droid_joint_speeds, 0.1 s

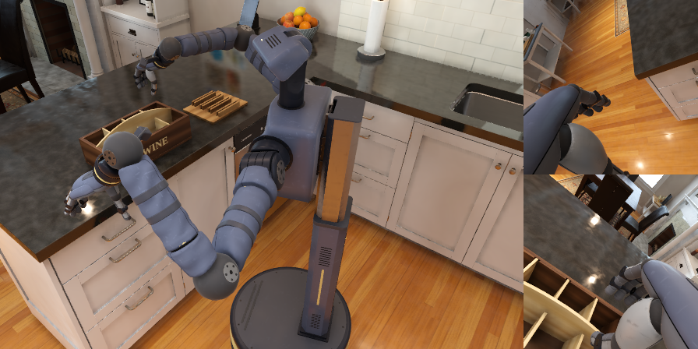R joints 113 36 -95 97 64 -87 80, 625 -167 1171, 16 -3 -99, 93 -33 16, 50, tips 15 14 125, 21 79 126, 4 79 125, -12 80 122, -27 82 109. L joints -15 83 65 110 90 -104 14, 369 487 1218, 0 0 -100, -100 0 0, 96, tips 15 12 123, 21 -106 124, 4 -106 125, -13 -107 122, -28 -104 102. Torso joints 698. Base. Camera -163 1043 1860, 22 -76 -62, -96 -28 1

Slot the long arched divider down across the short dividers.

[0.10, 0.25, 0.08, 0.23, 0.09, -0.11, -0.08, 0.48, 0.000, 0.000, 0.000, 0.000, 0.000, 0.000, 0.000, 0.000, 0.000, 0.000, 0.000, 0.000, 0.000, 0.000, 0.000, -0.01, 0.00, -0.01, -0.01, 0.00, 0.01, -0.01, 0.00, 0.000, 0.000, 0.000, 0.000, 0.000, 0.000, 0.000, 0.000, 0.000, 0.000, 0.000, 0.000, 0.000, 0.000, 0.000, 0.000, 0.000, 0.000, 0.00]
